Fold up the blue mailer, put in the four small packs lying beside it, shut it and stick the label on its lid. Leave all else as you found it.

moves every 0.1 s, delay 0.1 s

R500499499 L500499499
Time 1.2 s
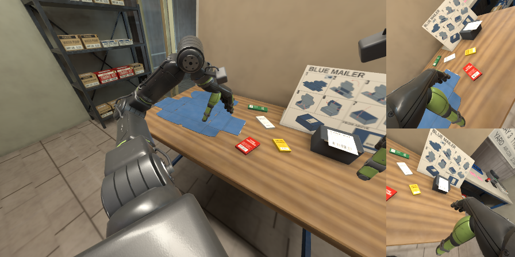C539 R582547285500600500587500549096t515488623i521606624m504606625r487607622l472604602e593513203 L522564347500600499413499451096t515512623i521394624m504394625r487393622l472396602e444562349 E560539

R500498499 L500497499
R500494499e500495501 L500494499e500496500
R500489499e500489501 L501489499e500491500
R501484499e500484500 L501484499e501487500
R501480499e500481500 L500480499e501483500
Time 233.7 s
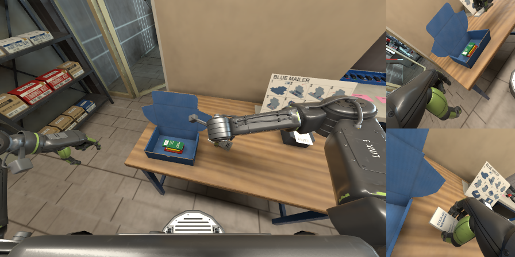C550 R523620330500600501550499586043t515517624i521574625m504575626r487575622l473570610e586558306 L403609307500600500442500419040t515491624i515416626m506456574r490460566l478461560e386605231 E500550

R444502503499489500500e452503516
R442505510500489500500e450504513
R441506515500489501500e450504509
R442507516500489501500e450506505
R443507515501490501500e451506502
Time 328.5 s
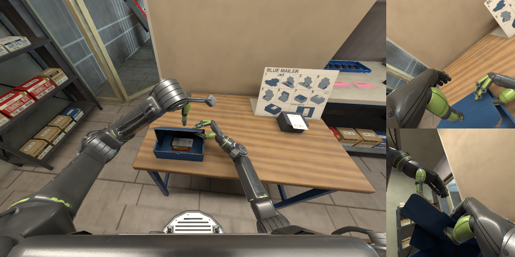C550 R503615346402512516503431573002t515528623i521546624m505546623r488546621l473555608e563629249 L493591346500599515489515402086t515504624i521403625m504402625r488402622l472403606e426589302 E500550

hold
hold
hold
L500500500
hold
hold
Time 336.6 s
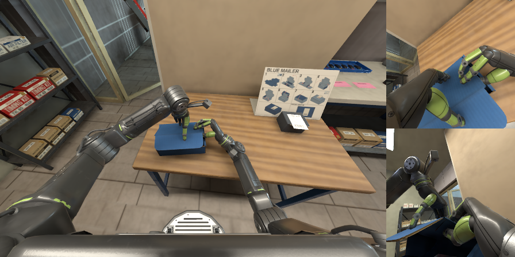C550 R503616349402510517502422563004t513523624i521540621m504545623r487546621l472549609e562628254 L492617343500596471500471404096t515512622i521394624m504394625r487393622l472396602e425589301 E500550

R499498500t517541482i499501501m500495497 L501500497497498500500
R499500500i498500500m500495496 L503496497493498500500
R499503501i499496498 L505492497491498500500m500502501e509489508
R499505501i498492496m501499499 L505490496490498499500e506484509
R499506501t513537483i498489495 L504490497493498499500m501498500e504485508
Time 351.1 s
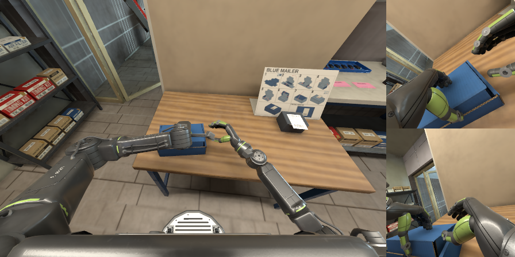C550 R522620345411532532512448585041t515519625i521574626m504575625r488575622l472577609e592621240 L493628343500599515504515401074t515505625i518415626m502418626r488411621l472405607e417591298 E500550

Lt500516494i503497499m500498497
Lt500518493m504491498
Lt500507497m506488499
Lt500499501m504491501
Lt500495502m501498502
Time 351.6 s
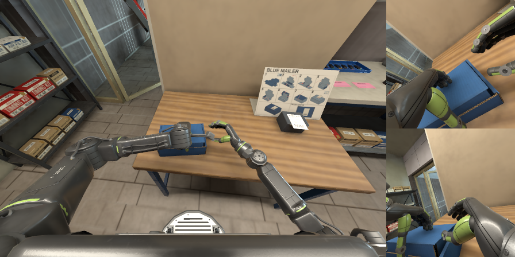C550 R522620344411533532512448585041t515519625i521574626m504575625r488575622l472577609e592621240 L493629342500599514504514401094t515521619i521412625m504413623r488411621l472405607e417591298 E500550

Lm498502502
Lt500497501
Lm499502500
R503499499500501499500t500506500i500494500m500496501r500495500l500496500
R523501499502505495500 L499500500497500500500
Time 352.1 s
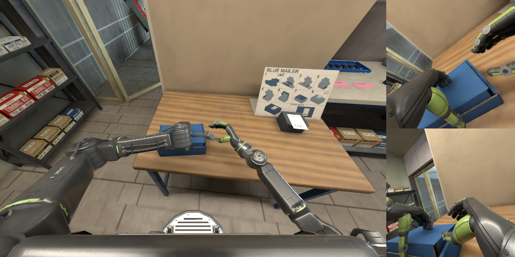C550 R522620344411533532511448585041t515519625i521574626m504575625r488575622l472577609e592621240 L493629342500599514504514401089t515515622i521412625m504411625r488411621l472405607e417591298 E500550

R545503498504509490500m500495501r500495500l500496500 L499502500495500500500
R556504497504510488500t500504499i500498499m500499499l500497500 L500503499494500499500
R556505498504511488500t500501500i500499500m500498500 L500504498493500499500m500499501
R555505499504511489500 L500505499493500500500
R555505499504511489500t500499500m500498500 L499504500494500500500m501501501
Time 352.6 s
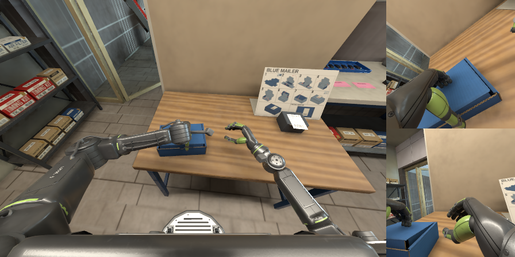C550 R548623345426546549515440579028t515526624i521568625m504570625r488569622l472571609e599618229 L493630343500600505504505400089t515516622i521412625m504411625r488411621l472405607e418591299 E500550

R555505499504511488500e502497484 L499503500495500499500m501501501
R554505499504511488500e500498487 L499502499496500499500m501502501
R554505499504511488500e495502489
R554506499504511488500e492504492
R554505499504511488500e491505496
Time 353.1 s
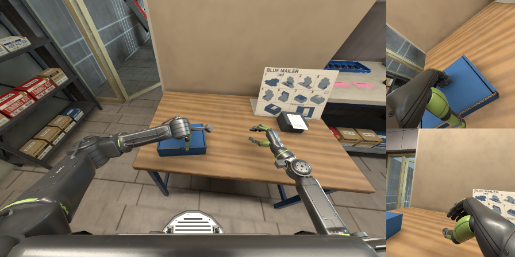C550 R579627345449556566517431571028t515525624i521568626m504568625r488569622l472571609e597618222 L493631343501600498504498400089t515516622i521412625m504412626r488411621l472405607e418591299 E500550

R554505499504511488500e490506500 L499501499m501502499
R554506499505511488500e489507504 Lm500502498
R555506500505512488500
R554505500504512488500 Lm499500498
R553505499504511488500 Lm499498500
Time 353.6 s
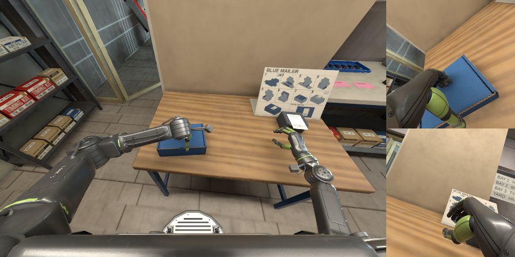C550 R611631345477558578514423562028t515525624i521568626m504568625r488569622l472571609e591622225 L493631343501600498504498400088t515516622i521412625m504414624r488411621l472405607e418591299 E500550

R554505499504511488500 Li500501501m500498501
R554506500504512488500e498503524
R554506500504512488500
R551505500504511489500
R530502500502506493500
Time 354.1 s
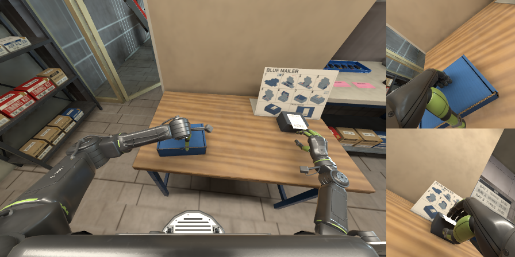C550 R642635345507554584509416553028t515525624i521568626m504568625r488569622l472571609e589623239 L493631343501600498504498400089t515516622i521412626m504412625r488411621l472405607e418591299 E500550

R509500499500502497500 Li501501499
Li501500498
Li501498498
Li500499499
Li500499501m499501501
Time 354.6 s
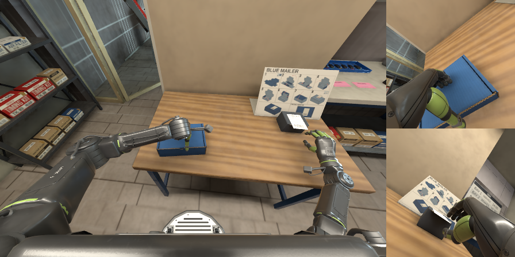C550 R647635345512552584507415552028t515525624i521568626m504568625r488569622l472571609e590623240 L493631342501600498504498400089t515516622i522413624m504411625r488411621l472405607e418591298 E500550

R499498500 Li499500501
Lm498502502
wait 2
Lm500501500
Lm501501499
L498493499t500488503i500505501m501504499r500505500l500509502
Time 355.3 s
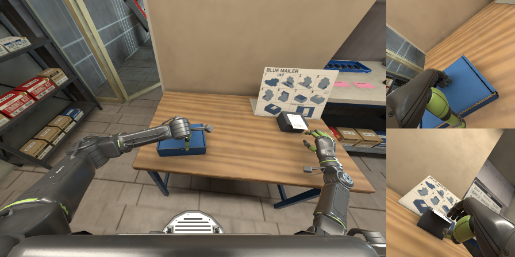C550 R647635345512553584507415552028t515525624i521568626m504568625r488569622l472571609e590622240 L493631343501600498504498400089t515516622i521411625m503412626r488411621l472405607e418591298 E500550

L498477499500501500500t500487503i500505500
L493467501500506500500i500504500
R499498499 L483472503500514500500t500486501e475480499
L473482505500522499500t500488500e461480490
L466490506501528499500t500489500
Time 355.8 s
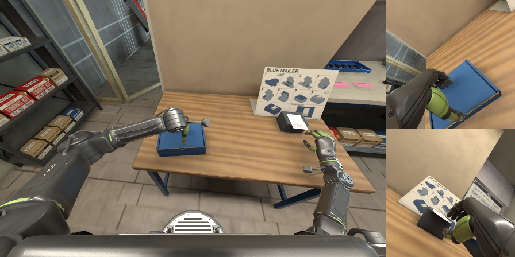C550 R647636345512553584507415552028t515525624i521568626m504568625r488569622l472571609e589622240 L488620343500600498489498401067t515498625i521416625m504416625r488416621l472414609e408583298 E500550

L463494507501531499500t500499500i500502500m500501500
L463494507501532500500t500491500i500507500m500504499
L463494507501531500500t500498500i500502500m500501500
L462495508501531499500t500489499i500504500m500502500
L462495508501531499500t500502499i500496500m500498500
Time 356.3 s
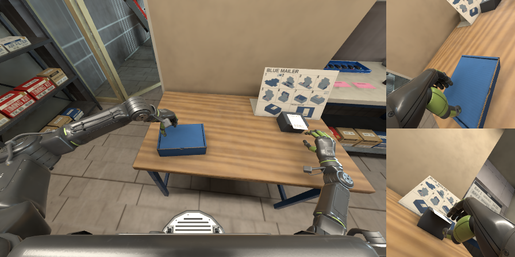C550 R647635345512553584507415552028t515525624i521568626m504568625r488569622l472571609e590622240 L469618347499600499436498423054t515488625i521420625m504418625r488416621l472414609e389575286 E500550

L462495508501531500500m500498500
L462496507501531500500t500505500
L462496507501532500500i500498500
L470497505500527500500
L486497502500514499500
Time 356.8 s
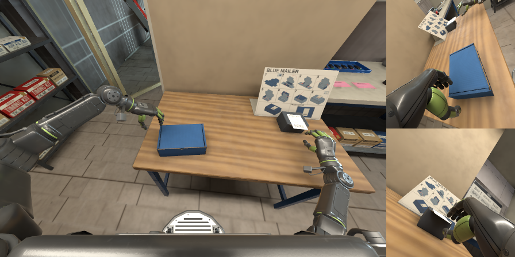C550 R647635345512553584507415552028t515525624i521568626m504568625r488569622l472571609e590622240 L451616352500600500406500466058t515490624i521417625m504417625r488416621l472414609e386572284 E500550

hold
L500499498
L500500498500500501500
R500499503t500505500i500494500m500495500r500495500l500495500
R501500512
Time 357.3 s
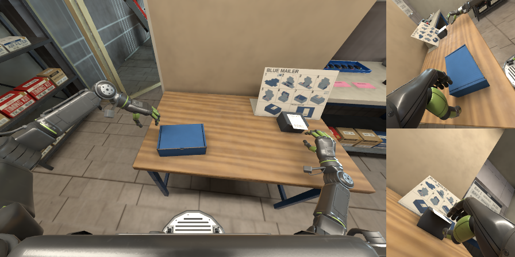C550 R647635345512553584507415552028t515525624i521568626m504568625r488569622l472571609e590622240 L448615352500600500402500478059t515490624i521417625m504417625r488416621l472414609e386572285 E500550

R502501518t500505500i500494500m500495500r500495500l500495500
R503501519t500504500i500494500m500495500r500495500l500494500
R503501519t500504500i500494500m500495500r500495500l500494500
R503501519t500504500i500494500m500495500r500495500l500494500
R502500517t500504500i500493500m500495500r500495500l500494500
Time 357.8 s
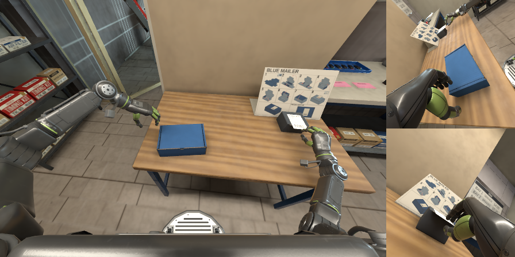C550 R649637355512553584507415552011t515532624i521558626m504560625r488560622l472562610e592619252 L448615352500600500402500478059t515490624i521417625m504417625r488416621l472414609e386572284 E500550

R502499513t500504500i500494500m500495500r500495500l500494500
R501499510t500505500i500495499m500495500r500495500l500494500
R501501510t500505500i500499499m500495500r500494500
R501501508t500505500m500496500
Rt500504498i500496499m500500499r500494500l500495500
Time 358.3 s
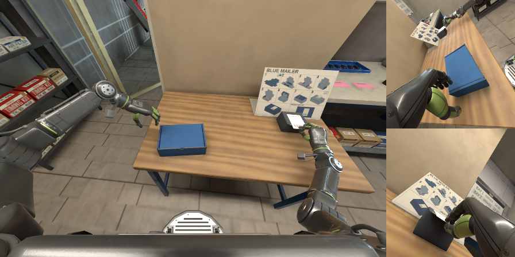C550 R650636362512552584507415552001t516537625i521552626m504553626r488552622l472554610e594616259 L448615353500600500402500478059t515490624i521417625m504417625r488416621l472414609e387572285 E500550

Rt500508497i500494499m500500499
Rt500509497m500499499
R500501503r500498499
R500498502t500511497
R499493501t501512496
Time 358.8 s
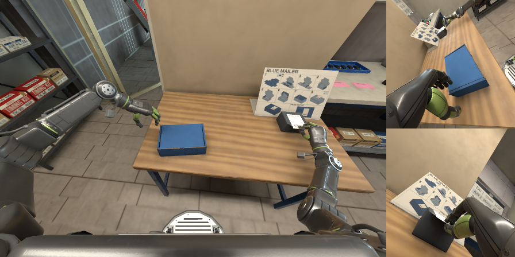C550 R650636362512552584507415552000t516536625i521549625m504552625r488548622l472549610e594616259 L448615353500600500402500478059t515490624i521417625m504417625r488416621l472414609e387572285 E500550

R499487501t501514495i499497498
R499482501t501515495i499495498m500498499r500499499e505500492
R499477501e508499490
R500470499t502513496i499491497m500497499
R499462496i499489496
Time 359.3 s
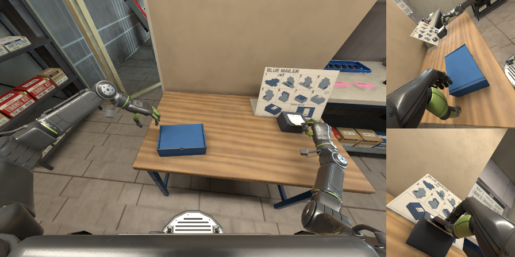C550 R650627363512553584507415552000t515540624i521551626m504552625r488547621l472549610e596616253 L448615352500600500402500478059t515490624i521417625m504417625r488416621l472414609e386572284 E500550

R495461494t502513495m500496498
R486466495t502516494i499489495m500495497
R473475495
R459487495500499500500t503518493i499488495r500499500e506500472
R449495494501498500500e506499471
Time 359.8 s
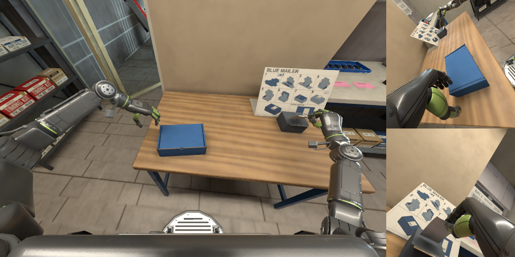C550 R642611361512553584507415552000t515540624i520550625m504551624r488547621l472549610e602615240 L448615352500600500402500478059t515490624i521417625m504417625r488416621l472414609e386572285 E500550

R446498494501498500500t503519492i500486494m501494497e514490472
R445497495501498500500e531472476
R444498494500498500500e537462486
R445499493500497500500e526471497
R446500494e511487504
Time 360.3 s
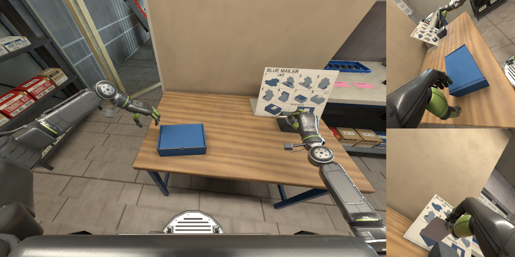C550 R612611358509553585505415552000t515540624i521550625m504551625r488546621l472549610e616602230 L448615352500600500402500478059t515490624i521417625m504417625r488416621l472414609e386572285 E500550

R445499495500498500500
R445498494500498500500
R445498494500498500500
R445499494500498500500
R445499494500498500500
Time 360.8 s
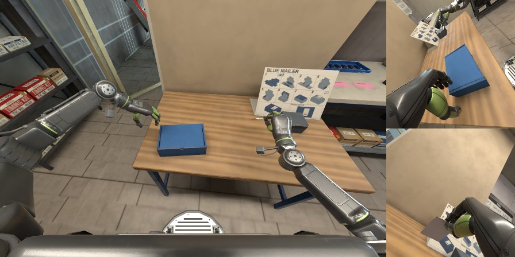C550 R582611356506553585504415553000t515540624i521550625m504551625r488546621l472549610e614604235 L448615352500600500402500478059t515490624i521417625m504417625r488416621l472414609e387572285 E500550

R445498494500497500500t503518493r501499500e477523513
R445498495
R444499494501498500500
R445498494501498500500
R445499494500497500500
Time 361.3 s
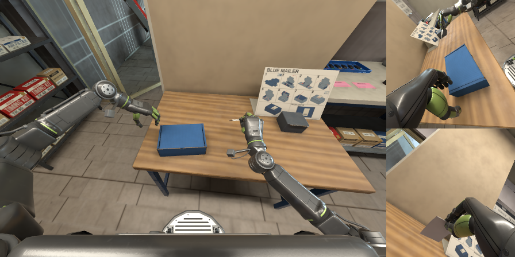C550 R552610353503552585502415552000t516540624i521550625m504551625r488545621l472549610e599617242 L448615352500600500402500478059t515490624i521417625m504417625r488416621l472414609e387572285 E500550

R446499494
R445499494500498500500
R445499494500498500500
R446499494500498500500
R446499494500497500500e456511508
